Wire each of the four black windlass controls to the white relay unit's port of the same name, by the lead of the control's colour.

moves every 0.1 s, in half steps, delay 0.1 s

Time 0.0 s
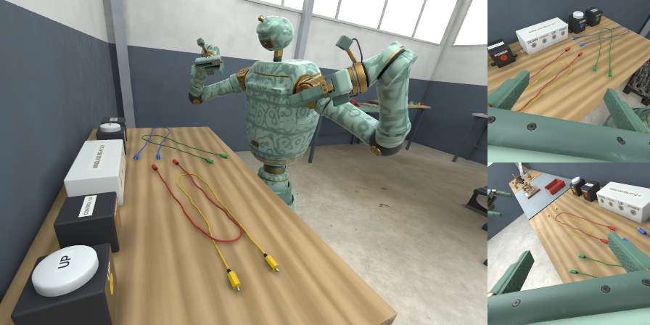C524 R463514498506539408403522503110e436550587 L533521397417548527538515591110e617545416

hold
B501505501
B504516505
B507531510
R504500491 L504504491 B510543514
B511547515
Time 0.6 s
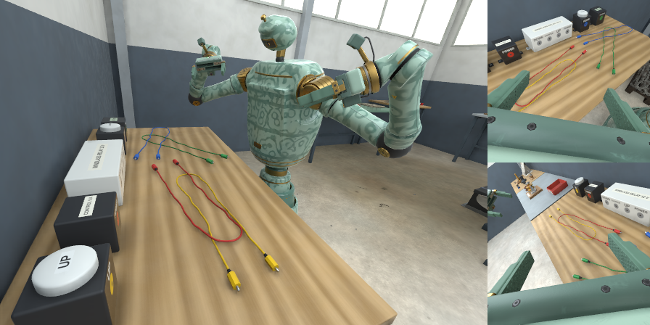C524 R468514484509539408402522500110e439550572 L541521386416549525536515592110e624545407

B511545514
B508535511
B505522507
hold
hold
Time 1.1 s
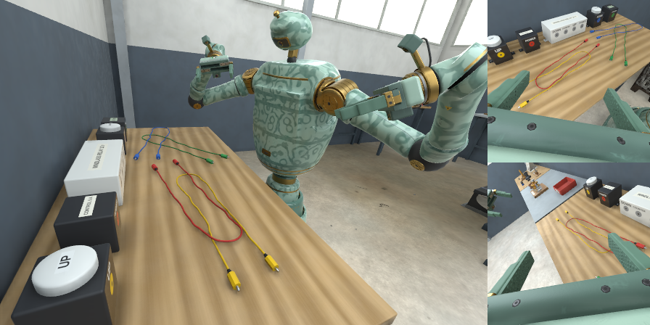C524 R476514465512539409402522497110e443550553 L552521369415548522532514593110e633545394

hold
hold
hold
hold
hold
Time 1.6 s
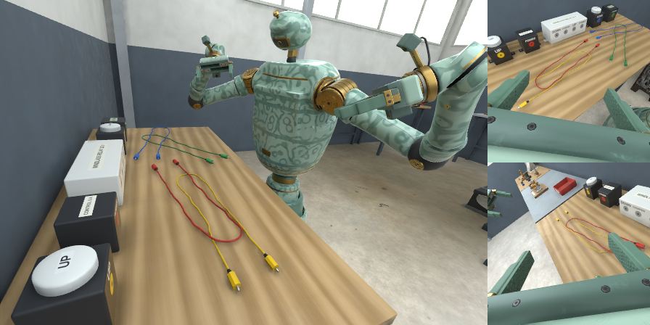C524 R475514466512539409403522497110e443550553 L551521370415548522532515593110e633545394

hold
hold
L483508508500502500460
L463518516502506500460
L438528526503510503460
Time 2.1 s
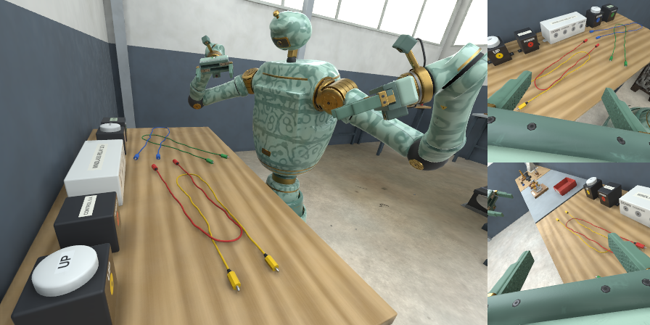C524 R475514466512539409403522497110e443550553 L547523372416549524534514593074e633546394

L417536534506514507460
L406538541508516510463
L404534541509518514500
L404532541512518516500
L404532541512516518500
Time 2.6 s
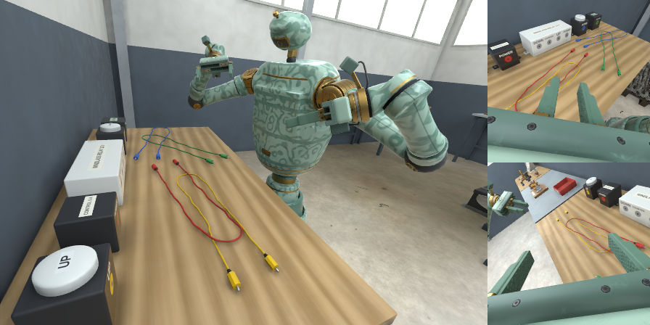C524 R475514466512539409403522497110e443550553 L521533383417536542548510587028e626545389

L404534541512516518500e451506472
L406536539514516515500e435524473
L406538539510514510500e420542478
L408540538508514507500
L408544540504514501500
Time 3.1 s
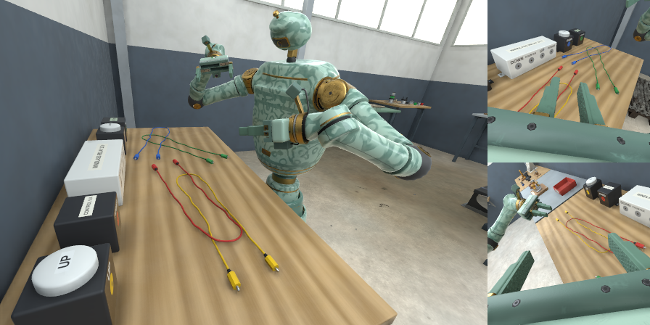C524 R475514466511539409403522497110e443550553 L496543394421524557560507580028e608552383

L408550540501514496500
L410554538498514492500
L414556537494512489500
L416560537491512486500
L415562535488512484500
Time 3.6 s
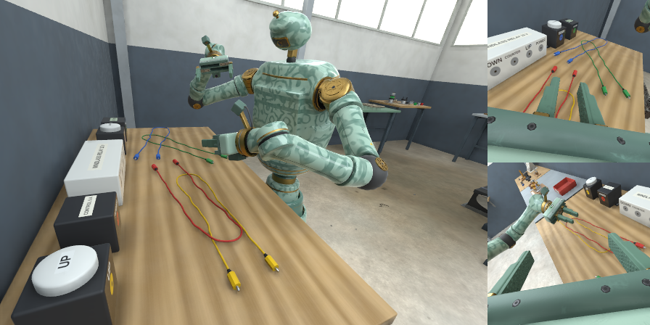C524 R475514466511539409403522497110e443550553 L475557403430531565569505572028e582558382

L415564535486512483500
L415562535486512481500
L417562534486512483500
L415562535486512485500
L415560535487512486500
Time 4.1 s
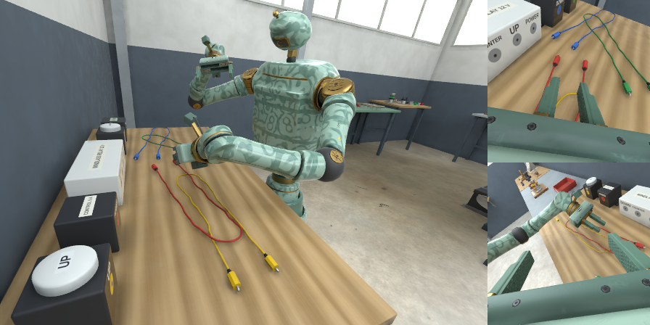C524 R475515466511539409403522497110e443550553 L453574412445549568578502563028e555555387

L417554534489512488500
L435540528494510493500
L453526520497506497500
L476514511
hold
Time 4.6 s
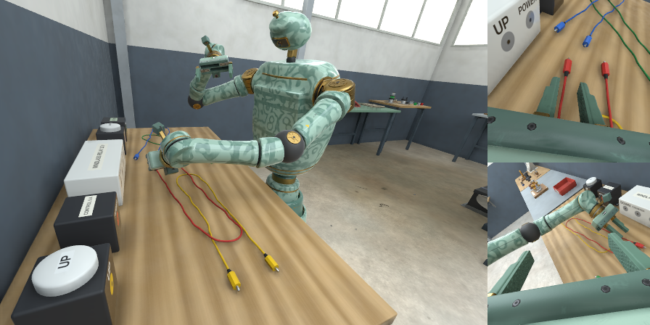C524 R475515466512539409403522497110e443550553 L438583419453555569583500556028e534550398

hold
hold
hold
L492502512
L481508525
L470516541
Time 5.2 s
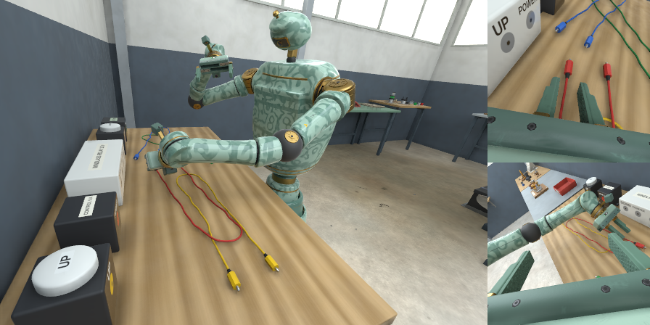C524 R475514466512539409403522497110e443550553 L437584420453555569582500557028e532550400

L465520548
L472524541
L482522529498500500500
L491516516
L495508507
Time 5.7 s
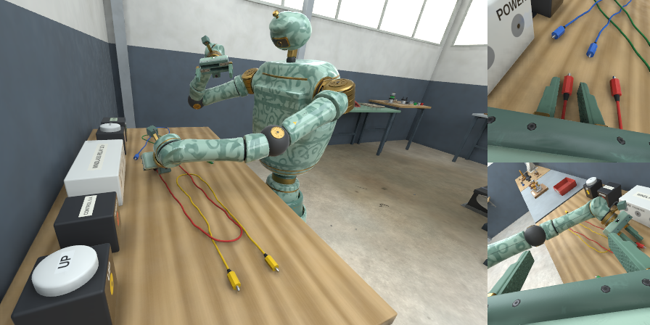C524 R475515466512539409403522497110e443550553 L430590430453555569583500556028e526550408

hold
L500500500
hold
L500500500500500500473
hold
L500498502
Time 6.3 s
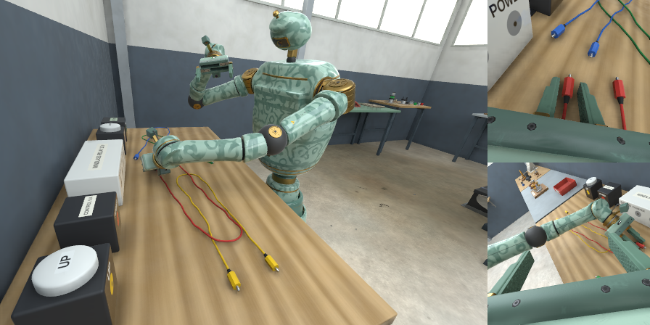C524 R475515466512539409403522497110e443550553 L429591430453555569582500557015e525550408

hold
hold
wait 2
L502498500
L502496500
hold
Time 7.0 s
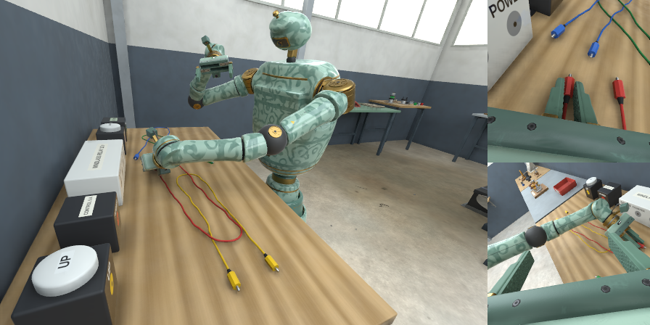C524 R475515466512539409403522497110e443550553 L429590431453555569582500557015e525550408

hold
hold
L500478498500496500500
L501456494500492500500
L508442478500480500500
L514438460500468500500e558518449
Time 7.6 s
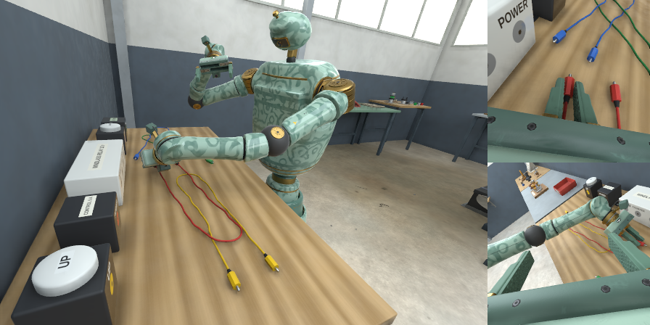C524 R475514466512539409403522497110e443550553 L429585429450556566580500560015e530550403

L522448442500462500500
L528464429500460500500
L532480421502460500500
L534488419502462500500
L534496419500462500500
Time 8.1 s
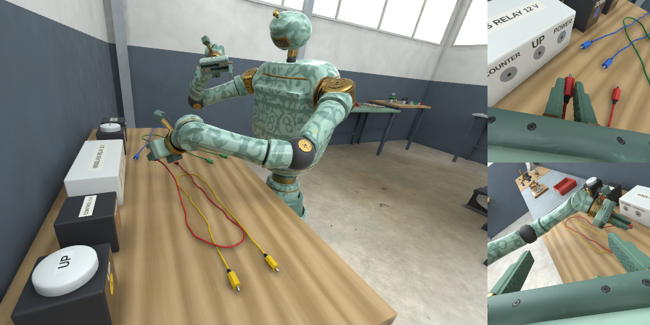C524 R475515466512539409403522497110e443550553 L436575412430556545554500584015e548554390

L534498419500462500500
L533502417500460500500
L535502417500460500500e550514485
L535500417500460500500
L538500418500460500500
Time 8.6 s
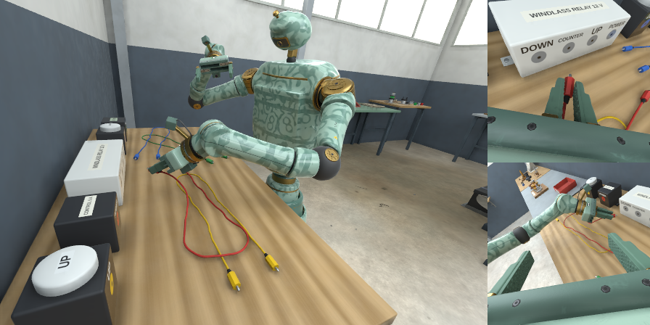C524 R475515466512539409403522497110e443550553 L445575388418556514517499599015e561557385

L538500418500462500500
L537500416500462500500
L533504415500460500500
L529504414498460500500
L516512415498460498500
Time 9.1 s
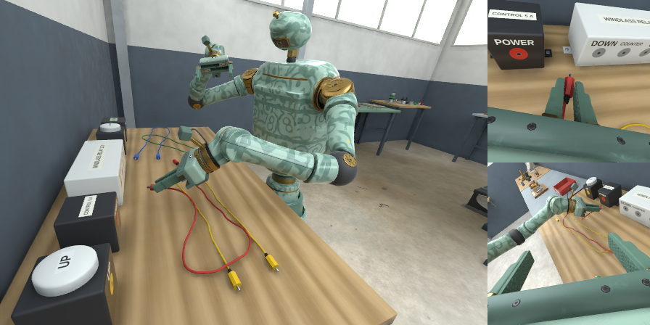C524 R475514466512539409403522497110e443550553 L454575365418556485481499598015e570558383

L503516418500462498500
L485520440500472500500
L476520464500482500500
L483512485
hold
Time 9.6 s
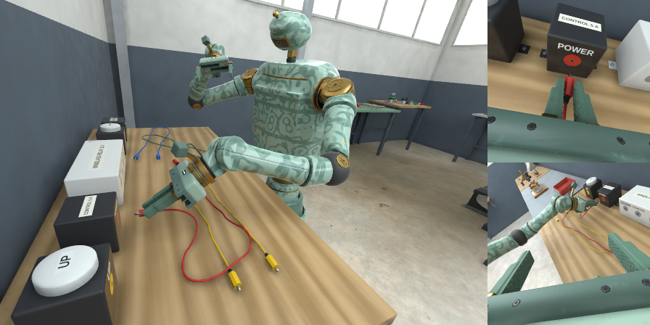C524 R475515466512539409403522497110e443550553 L451580351424556468460499592015e563559386

L498498502
hold
L498500502
L492500500
L485500499
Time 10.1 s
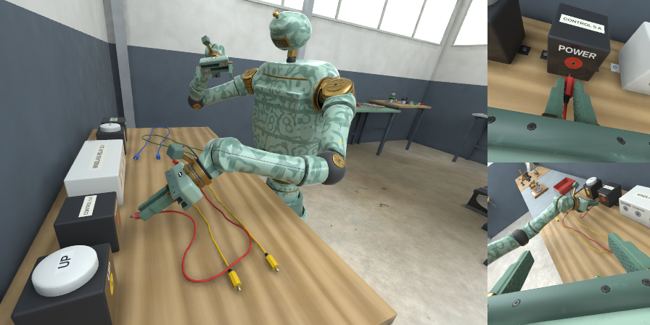C524 R475515466512539409403522497110e443550553 L450580351424556467460500592015e562559386

L481498498
L481500496
L482498494
L482498494
L482498492498500500500
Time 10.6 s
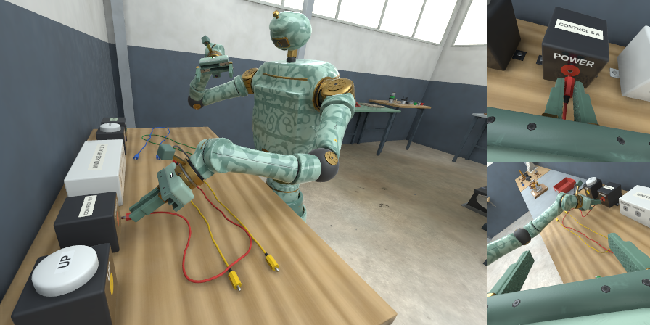C524 R475514466512539409403522497110e443550553 L445580349424556468461500592015e556557387

L482498492497500503500
L478496492
L476496491497500505500
L476496491
L482496494
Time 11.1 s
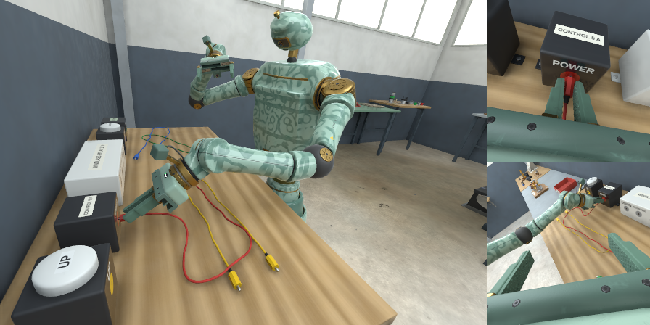C524 R476514466512539409402522497110e443550553 L443580348424556467460501592015e553556388

L491496498
L498498500500500502500
L501498504
L503498503500502500500
hold
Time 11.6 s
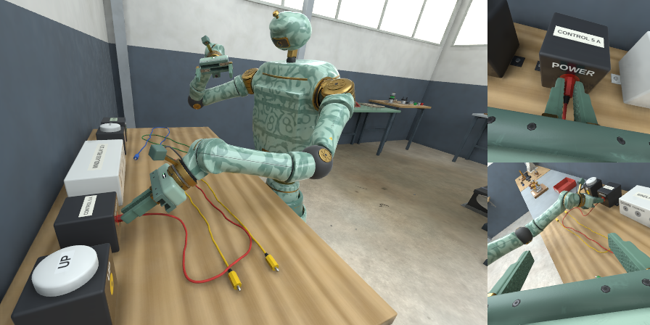C524 R475515466512539409403522497110e443550553 L443580348424556467460500592015e554557388

L501498506
hold
hold
L502498502500500500500
hold
hold
hold
L502498502
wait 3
L502498500500500500512
hold
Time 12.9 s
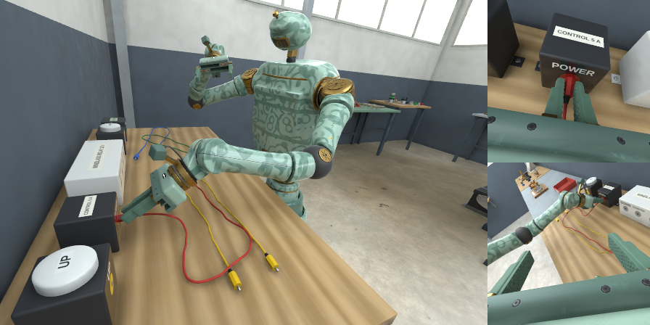C524 R475515466512539409403522497110e443550553 L443580348424556467460501592017e553556388

hold
hold
L503496503
L510480510500502500500
L519462521500506500500
L521452542502518500500
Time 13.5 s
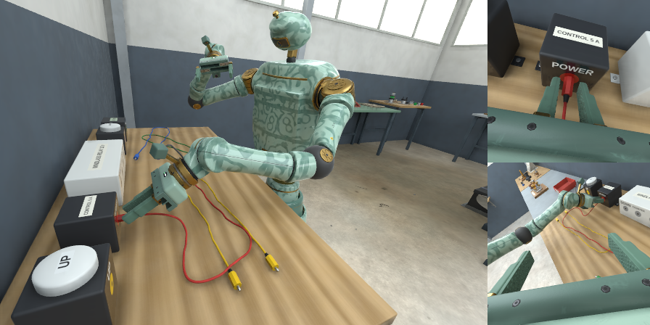C524 R475515466512539409403522497110e443550553 L444577349424556467461501592027e556556386

L522456565502530500500
L517470580500538500500
L511484590500540500500
L506496593502540500500
L504502593502540500500
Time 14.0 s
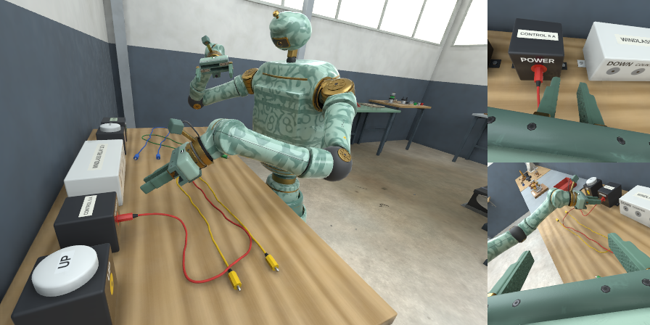C524 R475515466512539409403522497110e443550553 L449570371418556494492500600027e565555382

L504506593500540500500
L502508594500540500500
L502508594502540500500
L504506595502540500500
L506508593502538500500
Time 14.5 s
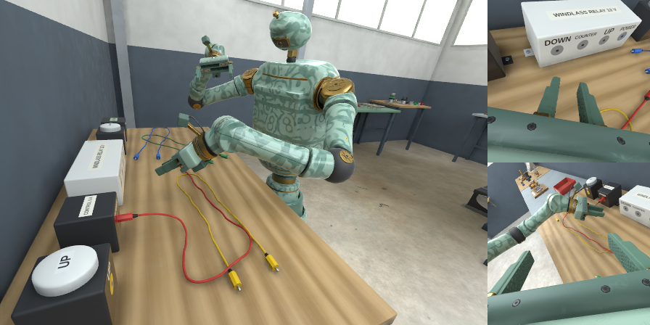C524 R475515466512539409403522497110e443550553 L450571393420557520524500597027e565556383

L506508593500538500500
L505508591500540500500
L505510591502540500500
L505514589502538500500
L505518589500538500500
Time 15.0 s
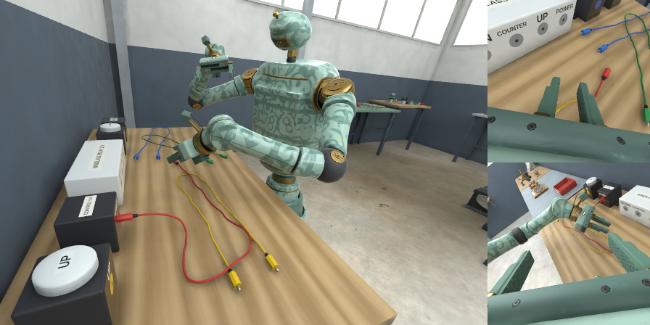C524 R475514466512539409403522497110e443550553 L452574417432556547557499582027e560557386

L504528583500538500500
L499536572500536500500
L498536549500528500500
L498528527500518500500
L500516510500510500500
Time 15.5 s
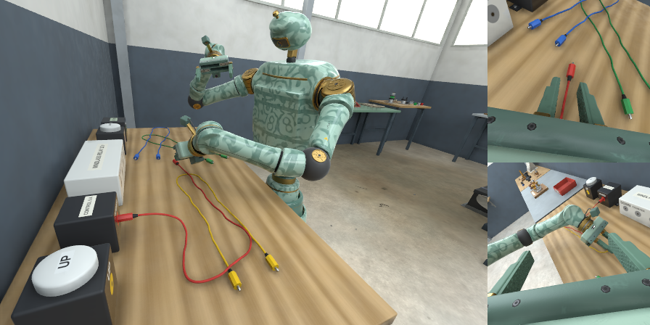C524 R475515466512539409403522497110e443550553 L452582435449556565579500562027e552559391

L500504502
hold
hold
L492502510
L480508523
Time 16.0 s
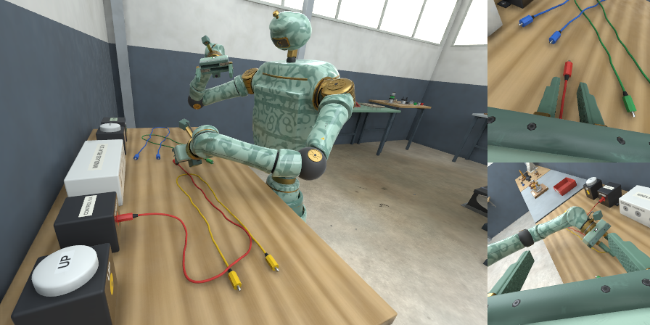C524 R475514466512539409403522497110e443550553 L452584436451556566580500560027e550559392

L471514535
L468520540
L475522534
L483522524
L490516512
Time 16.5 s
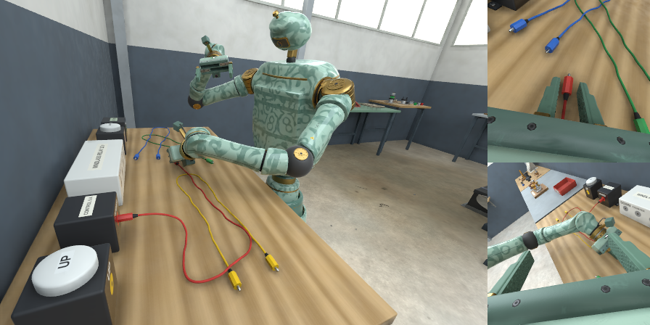C524 R475515466512539409403522497110e443550553 L444589445451556567580500560027e543561398

L497508505
L500502502
hold
hold
L500500500500500500474
hold
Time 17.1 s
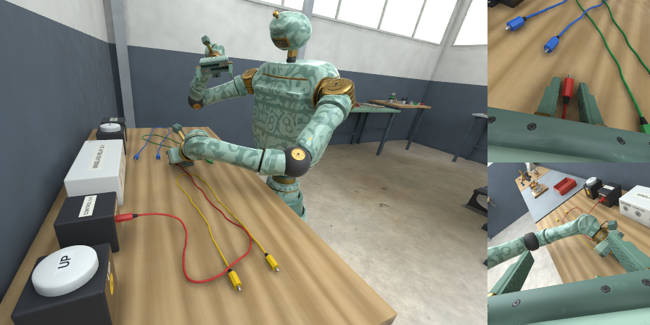C524 R475514466512539409403522497110e443550553 L444590445451556566580500560027e543562399

hold
hold
hold
hold
L500480500500496500500
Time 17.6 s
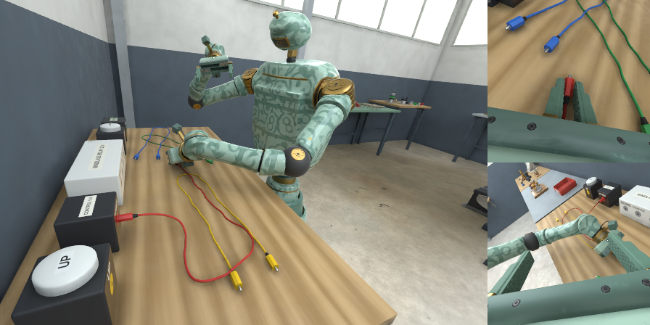C524 R475515466512539409403522497110e443550553 L444590445451556566580500560015e543562399

L496462499500490500500
L491454498500480500500e507496492
L487452499500470500500e509500494
L483450497500462500500e505498495
L478448494500462500500
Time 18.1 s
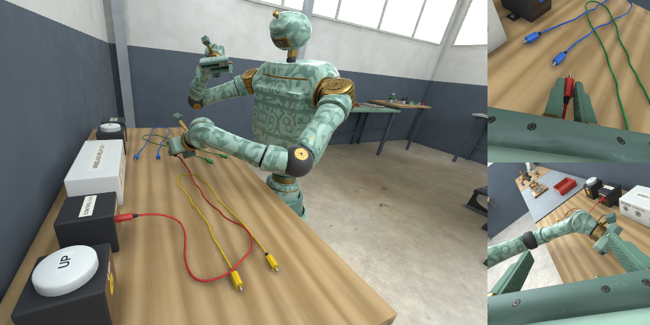C524 R475514466512539409403522497110e443550553 L441579445438557554566500575015e544560397

L474450495500462502500
L472454496500462502500
L470458494500460500500
L466464493500460500500
L463478492500462500500
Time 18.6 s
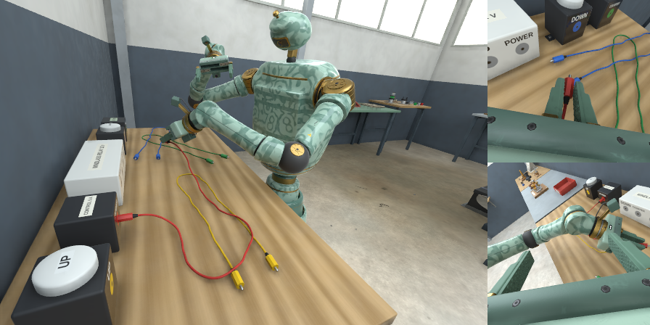C524 R475515466512539409403522497110e443550553 L432567443422556527533499595015e539558399

L461490490500462500500
L463500490498462500500e465466510
L465506491498462500500e458406478
L469512488500462502500e453356471
L473518481502460500500e448348497
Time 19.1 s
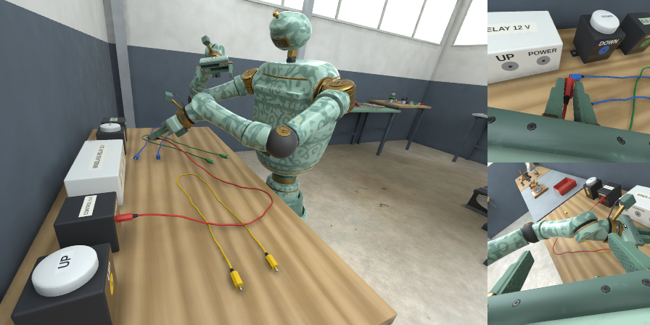C524 R475515466512539409403522497110e443550553 L423569441417556502502500600015e528541399

L478522476502460500500e447368528
L483526477500460500500e451410547
L483528477500462500500e457452556
L483530479500464500500e461484557
L484528485500472500500e472498549
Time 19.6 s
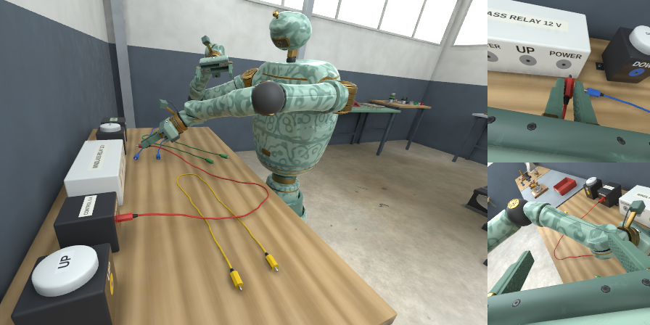C524 R475515466512539409403522497110e443550553 L417576435421556473468500595015e517520410

L485524489502482500500e478502540
L490514494502492500500
hold
L502500502
hold
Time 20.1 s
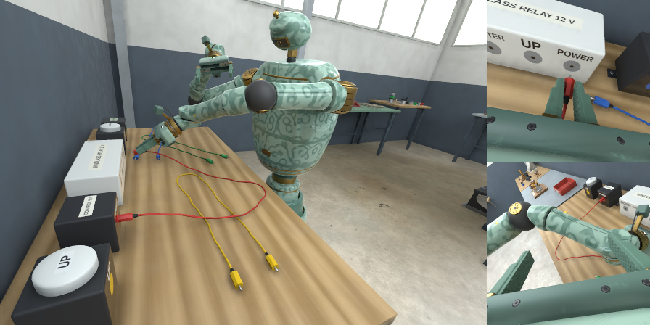C524 R475515466512539409403522497110e443550553 L415580433424556467460500592015e514521415

hold
hold
L494504499
L487508497e491502516
L483508496e490500521
L482504494e492500518
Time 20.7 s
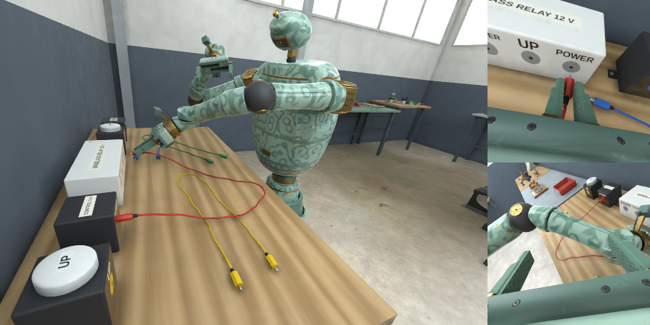C524 R475514466512539409403522497110e443550553 L412581432424556467460500592015e513521418

L484502493498500498500e493506516
L484498491
L482498492
L482498492499500504500
L479498490
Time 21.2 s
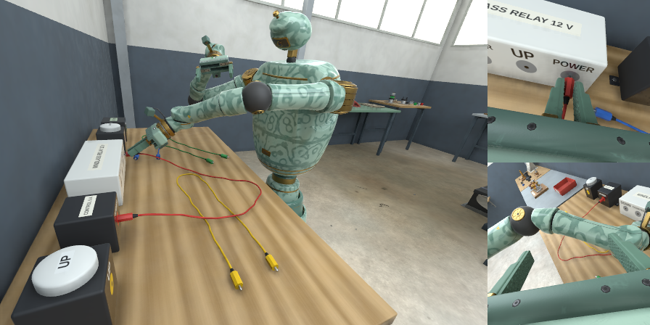C524 R476514466512539409402522497110e443550553 L409581431425556467460501592015e511523421

L477498489497502505500
L479498490
hold
L491498496499500504500
L498498498500500502500
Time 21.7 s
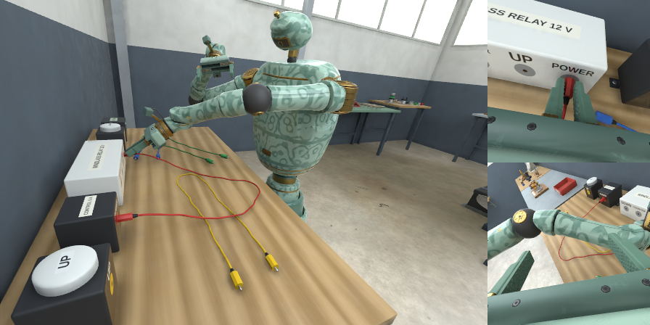C524 R475514466512539409403522497110e443550553 L408581430424556467460501592015e511524422

L502498502502500500500
L505498503
hold
hold
L502498502
hold
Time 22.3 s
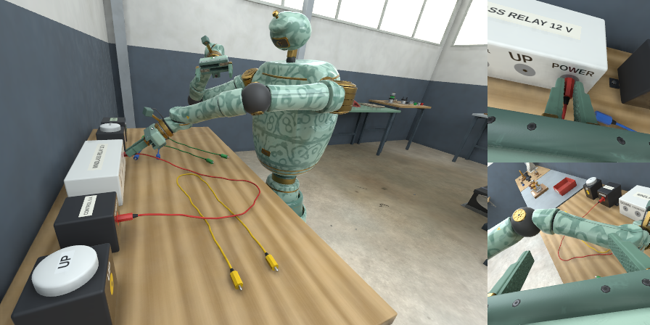C524 R475515466512539409403522497110e443550553 L408581430424556467460500592015e511523421

hold
hold
L502498500
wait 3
L502498502500500500512
hold
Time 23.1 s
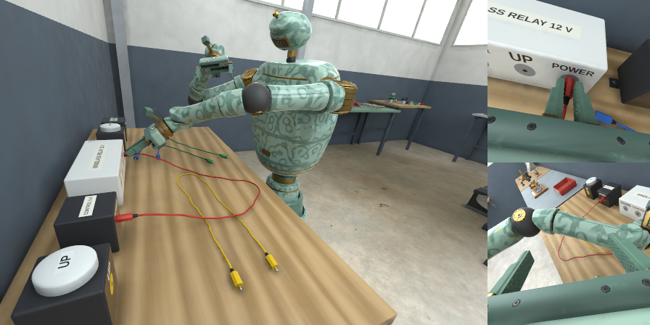C524 R475515466512539409403522497110e443550553 L408581430424557467460500592027e511523421

hold
hold
hold
R490506502500502502500 L507488503500498500500
R473514508503502503500 L517472504
R448528513506504507500 L536458494502490498500
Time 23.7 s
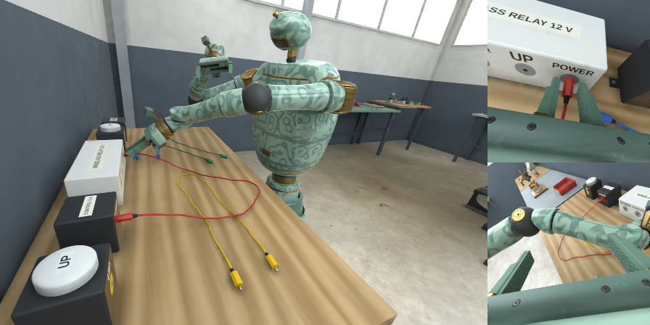C524 R473515467511539409402521498110e443551556 L409580431425557467460500591027e512521420

R422540519510508510500 L560448473502478498500
R409550522513510512500 L575456449503468497500
R405552523511510512500 L579474430503464495500
R402552521511510512500 L578492418503462495500
R401552523513512514500 L578502414503462495500e529470463
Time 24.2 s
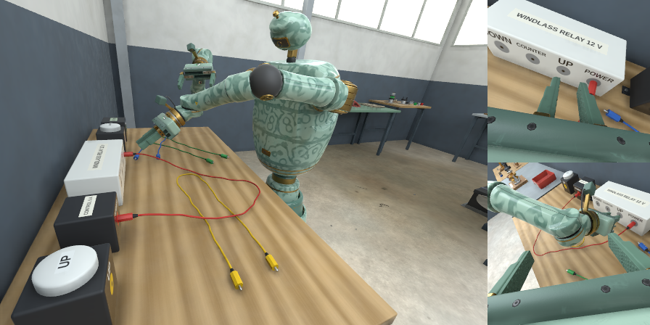C524 R452527472501548412401512506110e448553572 L425570419436559451440500580027e518508409

R403552523513512514500 L577506412503462495500
R405550523513510512500 L578506414505462495500
R416544520512510510500e505498515 L580508413505460495500
R440532515510508508500 L580508413503460497500
R465518508 L580508413505462497500
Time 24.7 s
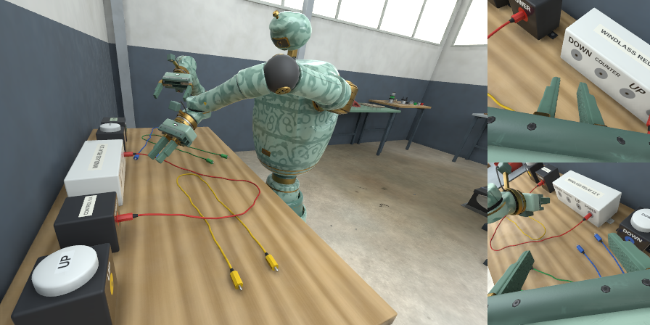C524 R426541478487557419401501516110e450552579 L447572393460563434414500551027e526504399

L580508413505462497500
L578508416505462497500
R502498502 L578506418503462497500
L578506418504462499500
L578506418506462499500
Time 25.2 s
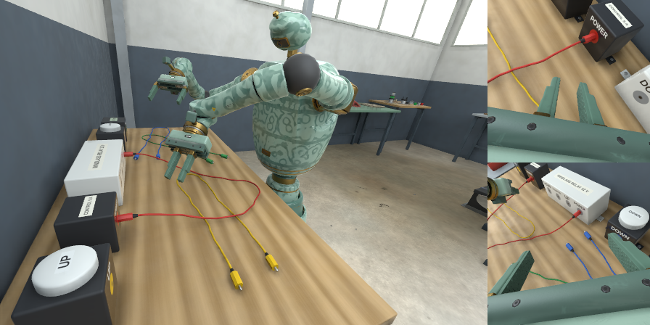C524 R424542478487557419401500516110e450552579 L468574371485567427402500520027e537503389

L576506418506462499500e537500474
L577506420506462499500e538500476
L577508420504462501500e536506476
L575512422504464501500
L573520423504464501500
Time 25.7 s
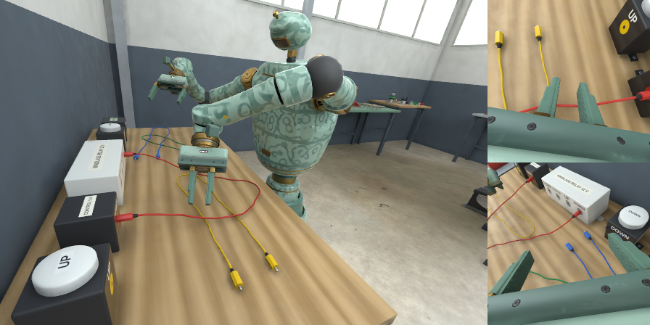C524 R424542478487557419401500516110e450552579 L488577349510571430401500485027e547505382

L570532426504462501500
L553538442504468501500
L533538462504478499500
L515526483502488500500
hold
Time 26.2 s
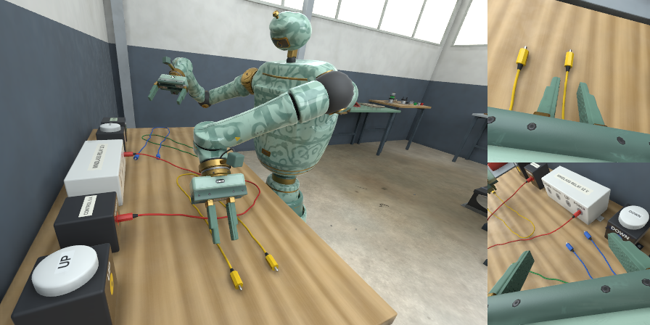C524 R424542478487557419401500516110e450552579 L499586335527573438408501461027e549513380

L500500502
hold
hold
L504500491
L509504478
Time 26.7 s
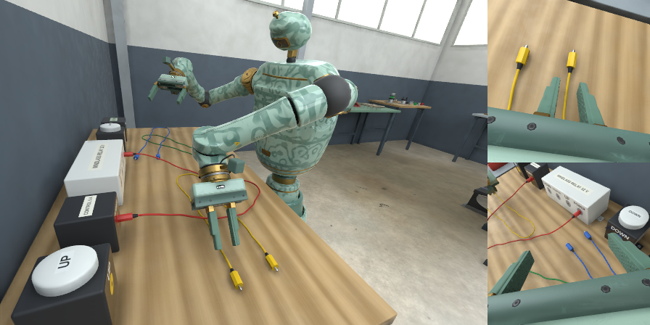C524 R424542478487557419401500516110e450552579 L499586335527573437408500461027e549513380

L517510464
L522516452498498500500
L520520453
L517522464
L510516479
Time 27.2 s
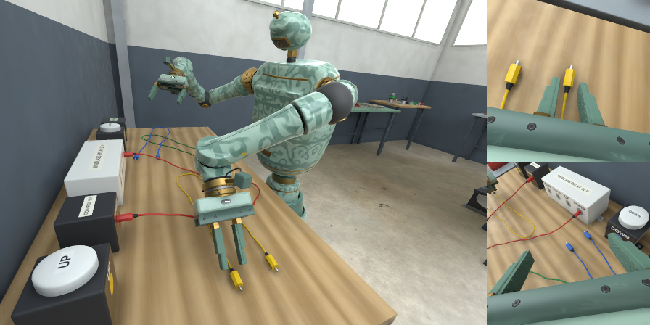C524 R424542478487557419401500516110e450552579 L503590325527573437408500460027e551518378

L506510490
L503504497
hold
hold
L500500500500502500474
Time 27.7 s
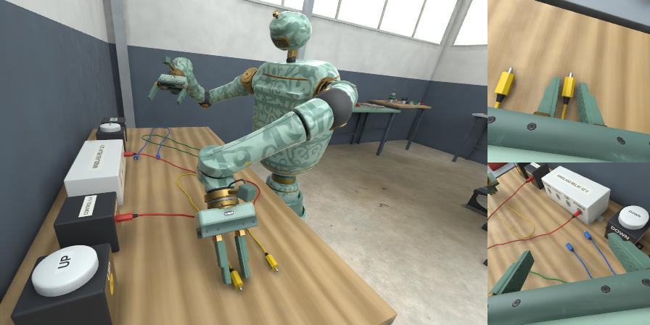C524 R424542478487557419401500516110e450552579 L505592323527573437408500460027e551519378

hold
hold
hold
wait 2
L500480502500502500500
L495458505500506500500
